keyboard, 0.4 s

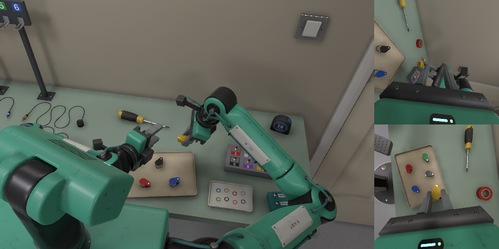R 32 822 689, -41 90 13, 8 -11 99, 23. L -58 735 634, 50 26 83, 24 -96 16, 36. Camera 961, 3 74 67, 100 -4 0

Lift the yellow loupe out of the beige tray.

R> a6 r64 w12 i1 q4 j11 x8 L> d37 f10 w25 i12 e2 l1
